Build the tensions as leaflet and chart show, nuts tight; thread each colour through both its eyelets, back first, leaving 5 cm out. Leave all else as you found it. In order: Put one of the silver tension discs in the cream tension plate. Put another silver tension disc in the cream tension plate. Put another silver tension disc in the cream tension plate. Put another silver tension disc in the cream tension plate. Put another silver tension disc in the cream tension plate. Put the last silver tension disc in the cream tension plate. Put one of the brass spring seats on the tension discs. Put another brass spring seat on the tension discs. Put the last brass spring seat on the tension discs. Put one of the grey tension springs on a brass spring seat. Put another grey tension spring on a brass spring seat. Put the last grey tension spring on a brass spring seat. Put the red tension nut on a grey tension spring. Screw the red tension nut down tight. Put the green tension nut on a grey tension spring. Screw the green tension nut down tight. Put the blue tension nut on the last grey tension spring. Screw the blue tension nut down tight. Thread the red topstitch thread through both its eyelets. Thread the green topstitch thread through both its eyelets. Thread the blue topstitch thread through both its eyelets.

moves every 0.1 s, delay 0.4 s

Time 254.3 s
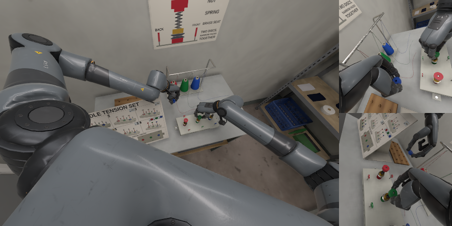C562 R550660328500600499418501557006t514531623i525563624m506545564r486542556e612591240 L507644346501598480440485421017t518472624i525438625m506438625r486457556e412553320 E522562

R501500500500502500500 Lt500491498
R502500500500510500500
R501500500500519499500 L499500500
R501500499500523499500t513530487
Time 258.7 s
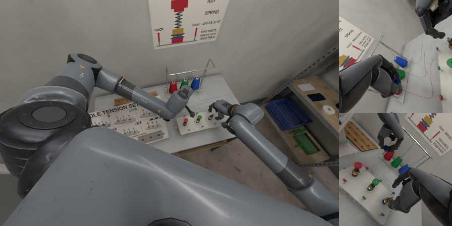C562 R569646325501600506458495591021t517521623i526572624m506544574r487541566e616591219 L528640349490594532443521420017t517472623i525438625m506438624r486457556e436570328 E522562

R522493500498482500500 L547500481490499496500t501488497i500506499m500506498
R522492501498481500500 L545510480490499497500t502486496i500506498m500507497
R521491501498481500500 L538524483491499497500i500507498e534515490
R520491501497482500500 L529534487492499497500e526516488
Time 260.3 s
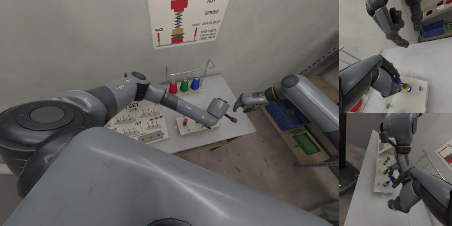C562 R598635326501600501404500529021t517521623i526572624m506544575r487541566e623572236 L571655332500600500448500414017t517472623i525438625m506438625r486457556e470585322 E522562

hold
R500500500
hold
hold
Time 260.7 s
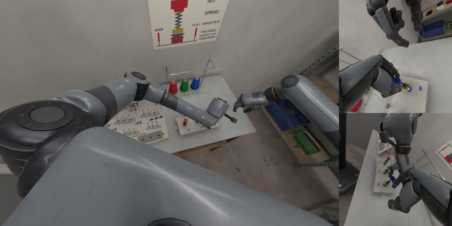C562 R598636326501600501404501529021t517521623i526572624m506544575r487541566e623572236 L570655332500600500448500414017t517472623i525438625m506438625r486457556e469585322 E522562

L499501500
L499502499
L499504499
L500505500
L500505500
L500504500
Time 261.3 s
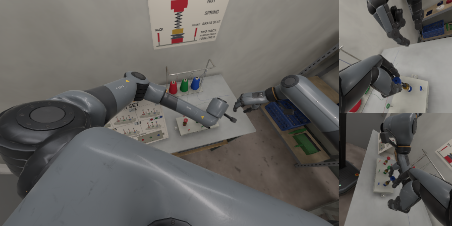C562 R599636326501600501404501529021t517521623i526572624m506544575r487541566e623572236 L570656332500600500448500414017t517472623i525438625m506438625r486457556e469585322 E522562

L500504500
L500505500t500489497i500506498
L500505500t501488497m500506498
Lt501487496i500506498
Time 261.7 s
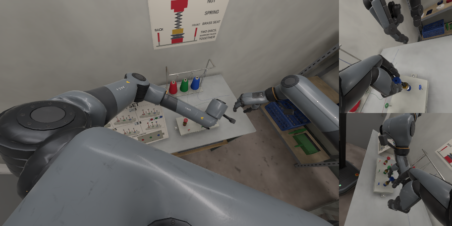C562 R599636326501600501404501529021t517521623i526572624m506544575r487541566e623573236 L570658332500600500448500414017t517472623i525438625m506438625r486457556e470586321 E522562

hold
hold
L501503500
R501500500 L502501500
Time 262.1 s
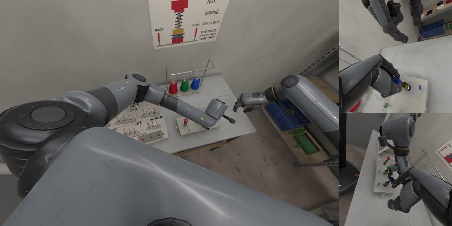C562 R599636326501600501404501529021t517521623i526572624m506544575r487541566e624573236 L571658333500600500448500414017t517472623i525439625m506438625r486457556e470586321 E522562

L501501501
Lt502489498
R499500500 L498500502t501490498i500505499m500505498
L497500501t501489498
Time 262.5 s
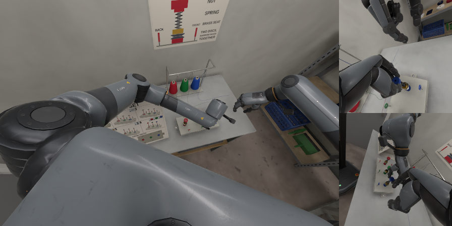C562 R599636326501600501404501529021t517521623i526572624m506544575r487541566e624573236 L571658332500600500448500414017t517472623i525439625m506438625r486457556e470586321 E522562

L497500500t501490498i500504499
R500500501 L498500499t501489497i500505498
L499500499t501488497i500506498m500506498
L500500498t501487496i500507497m500507497
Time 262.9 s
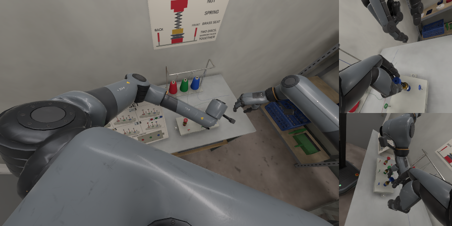C562 R599636326501600501404501529021t517521623i526572624m506544575r487541566e623573236 L570659332500600500448500414017t517472623i525439625m506438625r486457556e470586321 E522562

L501500499t500489497i500506498m500506497
L502500499t500492498m500505498
L502499500i500505499
L501499502
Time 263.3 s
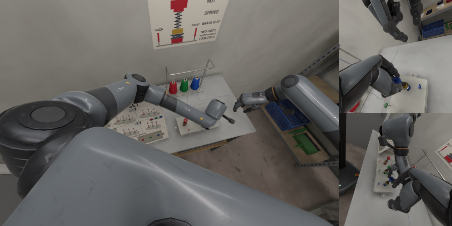C562 R599636326501600501404501529021t517521623i526572624m506544575r487541566e623573236 L570659332500600500448500414017t517471623i525438625m506438625r486457556e469586321 E522562

L500501501t501491498
L498502501
L498502500
hold
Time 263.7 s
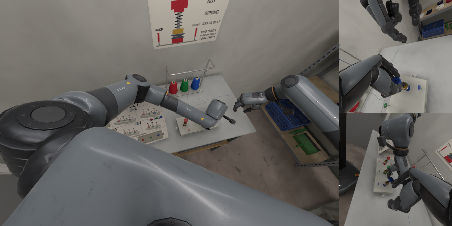C562 R599636326501600501404501529021t517521623i526572624m506544575r487541566e623573236 L571659332500600500448500414017t517472623i525438625m506438625r486457556e470587321 E522562

R500500499 L500500500
hold
R500500500
hold
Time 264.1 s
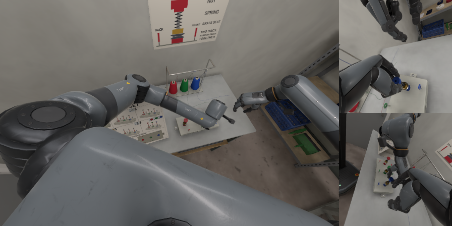C562 R599636326501600501404501529021t517521623i526572624m506544575r487541566e623573236 L570659332500600500448500414017t517472623i525439625m506438625r486457556e470587321 E522562

hold
L500502500e502497502
L500503500500504500500
L500502500500522500500
L500501499500543501500
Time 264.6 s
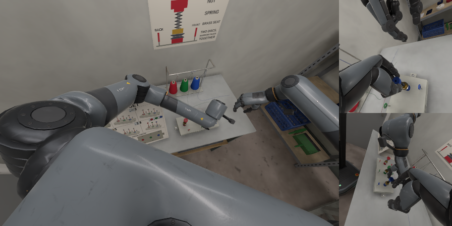C562 R599636326501600501404501529021t517521623i526572624m506544575r487541566e623573236 L570659332500600500448500414017t517472623i525439625m506438625r486457556e470587321 E522562

L500500499500553501500t501489497e489466520
L500500498500553500500t501487497i500505499m500506498e502455520
L500500498499542499500t501486496i500506498
L500500498499531500500
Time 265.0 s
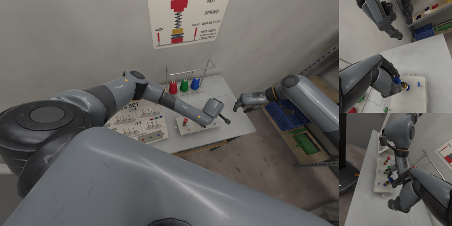C562 R599635326501600501404501529021t517521623i526572624m506544575r487541566e623572236 L570660332499600500424500435017t517472623i525439625m506438625r486457556e466582325 E522562

L501501496499526500500
L501502494499525500500m500507497
L501502496500525500500e568446478
L501501498501526500500e559467472
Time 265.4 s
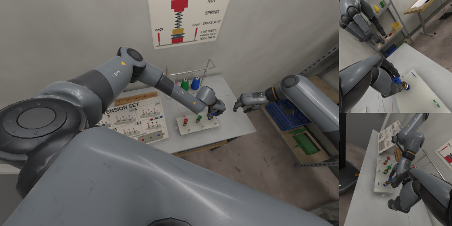C562 R599636326501600500404501529021t517521623i526572624m506544575r487541566e623572235 L570660332500600500400500494017t517472623i525439625m506438625r486457556e471564331 E522562

L501499498500528501500e537494479
R501500499e500500500 L501500498499528501500t502489497i500503499m500504498e514513490
Re501497500 L499501498499519501500t500495499i500501500m500501500
Lt499500500i500499500m500499500e502507499
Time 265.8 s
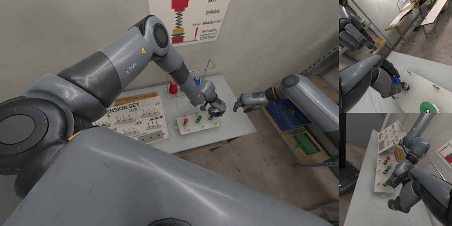C562 R599635326501600500404501529021t517521623i526572624m506544575r487541566e624572236 L571660332501600501405501532017t516473623i525440624m506439624r486457556e494544324 E522562

Lt499501500i500499500m500499500
R500499499 Lt499502500i500498500m500498500
Lt500502500i500497500m500497500
Lt500504500i501494500m500494500r500500501
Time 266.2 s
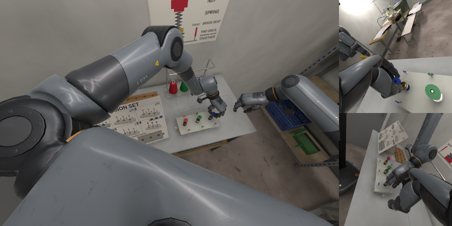C562 R599636326501600500404501529021t517521623i526572624m506544575r487541566e624572235 L570660331501600500417500556018t517474623i525440625m506438625r486457556e498547321 E522562

Lt501504500i501492500m500492500r500501505
L499500500t501504500i501493500m500494500r500502507
Lt501500500r500503507
Lt500498500i500498500r500501506
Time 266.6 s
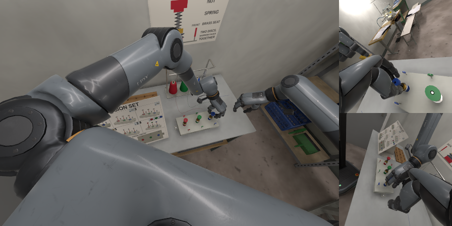C562 R599636326501600501404501529021t517521623i526572624m506544575r487541566e623572236 L570660331500600500417500556025t516477623i525437624m506435625r486457556e497548322 E522562

Lt500497500
hold
Lr500500501
hold
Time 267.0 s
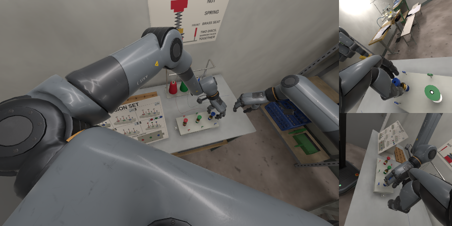C562 R599636326501600501404501529021t517521623i526572624m506544575r487541566e623572236 L570660331500600500417500556034t517479623i526430624m506429625r487460564e497548322 E522562

L500499500
L500490500501500500500e494494505
L499480500503500498500e486483510
L497472500507498494500e474474515
R499500500 L494468498511497491500e460475520
L491464497514497490500
